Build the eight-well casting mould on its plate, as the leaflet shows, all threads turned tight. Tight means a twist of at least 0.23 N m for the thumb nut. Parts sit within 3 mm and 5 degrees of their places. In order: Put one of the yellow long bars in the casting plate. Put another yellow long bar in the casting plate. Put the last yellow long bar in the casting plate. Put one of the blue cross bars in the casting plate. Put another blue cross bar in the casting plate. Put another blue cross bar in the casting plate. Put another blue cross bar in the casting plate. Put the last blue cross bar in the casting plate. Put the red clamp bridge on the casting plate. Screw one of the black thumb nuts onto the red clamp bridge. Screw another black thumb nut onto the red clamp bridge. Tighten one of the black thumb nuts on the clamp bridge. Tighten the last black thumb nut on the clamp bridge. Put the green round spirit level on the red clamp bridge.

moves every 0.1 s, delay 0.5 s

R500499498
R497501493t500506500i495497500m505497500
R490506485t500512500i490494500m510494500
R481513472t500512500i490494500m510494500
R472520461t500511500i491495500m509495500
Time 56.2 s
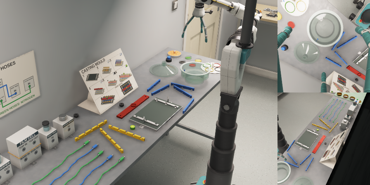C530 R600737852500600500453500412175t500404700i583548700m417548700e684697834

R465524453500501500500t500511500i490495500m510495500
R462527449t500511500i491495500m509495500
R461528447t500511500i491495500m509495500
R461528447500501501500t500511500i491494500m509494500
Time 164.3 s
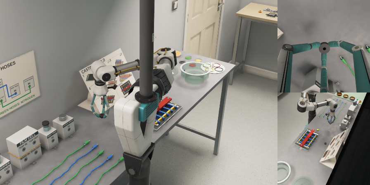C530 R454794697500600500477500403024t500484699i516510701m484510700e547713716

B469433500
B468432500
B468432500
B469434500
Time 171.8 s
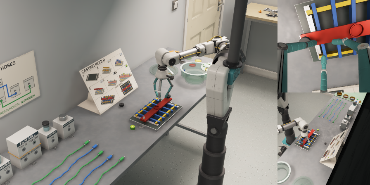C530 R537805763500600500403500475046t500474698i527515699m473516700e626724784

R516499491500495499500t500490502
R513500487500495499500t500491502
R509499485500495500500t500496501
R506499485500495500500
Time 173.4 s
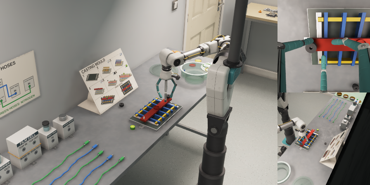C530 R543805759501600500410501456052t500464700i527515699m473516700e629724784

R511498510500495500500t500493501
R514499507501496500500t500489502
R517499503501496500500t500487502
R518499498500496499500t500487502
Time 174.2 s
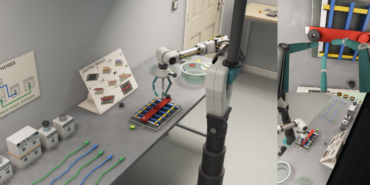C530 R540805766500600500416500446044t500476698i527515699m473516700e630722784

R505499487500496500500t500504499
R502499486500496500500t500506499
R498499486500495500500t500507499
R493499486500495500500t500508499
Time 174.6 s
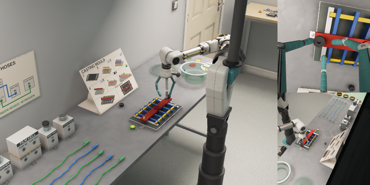C530 R545805765500600501419500442053t500462701i527515699m473516700e634721784

R489498487500495500500t500509499
R485498490500496500500t500511499
R481498495500496501500t500512498
R480498504500495501500t500511498e488499501
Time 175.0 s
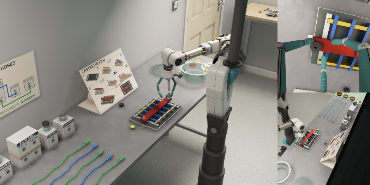C530 R547805761500600500421500438053t500463700i527515699m473516700e634721784

R482498512501495501500t500507499
R490498514500495500500t500501500
R497499507t500497501
Rt500494501
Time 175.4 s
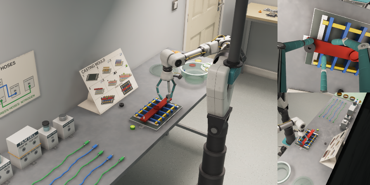C530 R545805757501600500424501435050t500467700i527515699m473516700e629724784

Rt500493501
Rt500492501
Rt500491501
Rt500491501
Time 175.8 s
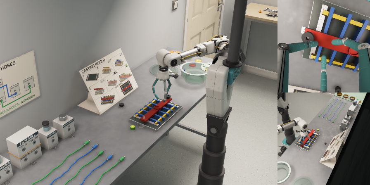C530 R539805760501600500428500431044t500476698i527515699m473516700e627723784

Rt500490501
Rt500490502
Rt500489502
Rt500489502
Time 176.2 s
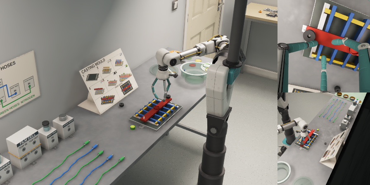C530 R539805760500600500428500430045t500475699i527515699m473516700e627723784

Rt500488502
hold
Rt500488502
Rt500488501
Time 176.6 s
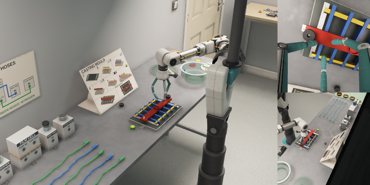C530 R538805760500600499429500430046t500473699i527515699m473516700e627723784

Rt500487501
R505499501
R507499506t500487502
R509499510t500487502
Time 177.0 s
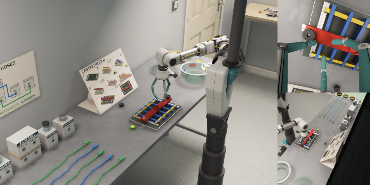C530 R538805760500600499429500430047t500472699i527515699m473516700e627723784

R512499512t500486502
R516499510501501499500
R517500505
R516500500t500495500
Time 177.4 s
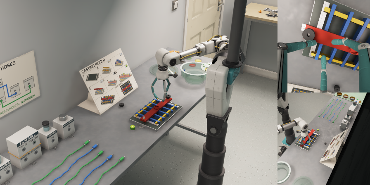C530 R538805760500600499429499430047t500471699i527515699m473516700e627723784

R513499497t500503499
R510499494t500509499
R508499492t500510499
R507499490t500508499
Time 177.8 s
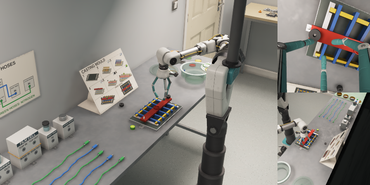C530 R541805765500600500429500430055t500460701i527515699m473516700e631721784

R505499487t500508499
R503499485t500508499
R499499485t500509499
R494499485t500510498
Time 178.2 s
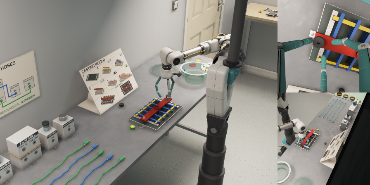C530 R545805764500600500428500430053t500463700i527515699m473516700e634720784

R489498486t500511498
R484498489t500512498
R480498494t500512498
R479498501t500509499
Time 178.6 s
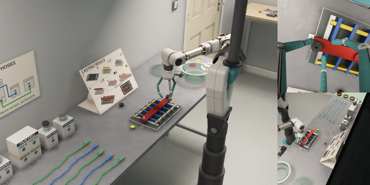C530 R547805762501600501428501430052t500464700i527515699m473516700e634720784

R482498509t500503500
R489499513t500496501
R497498514t500493501
R503498514t500494501
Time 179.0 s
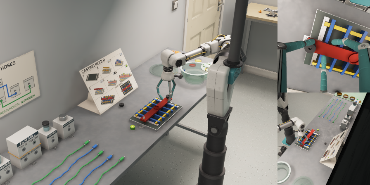C530 R545805757501600500428501431047t500471699i527515699m473516700e630723784

R508499513t500492501
R512499512t500489501
R516499508t500487502
R518499502t500487502
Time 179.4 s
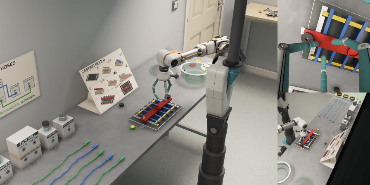C530 R539805760500600500428500431044t500477699i527515699m473516700e627723784

R517499496t500490502
R514500491t500495501
R509499490t500499500
R507499490t500502499
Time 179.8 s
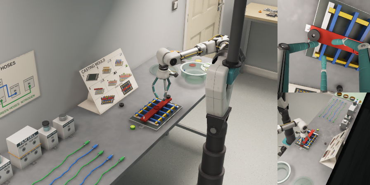C530 R540805764500600500429500430045t500474698i527515699m473516700e630722784

R505499489t500505499
R503499487t500506499
R499499486t500507499
R495499486t500508499
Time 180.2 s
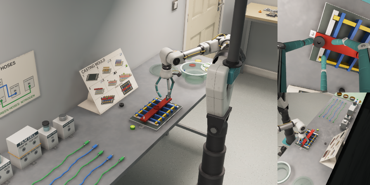C530 R545805764500600500428500430054t500462701i527515699m473516700e634721784

R490499487t500509499
R487498488t500511499
R486498486t500512499
R488498486t500512498
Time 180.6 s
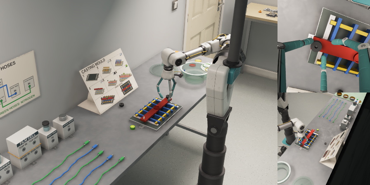C530 R547805761500600500428501430053t500463700i527515699m473516700e634721784

R493499489t500507498
Rt500499500
Rt500495501
Rt500495501
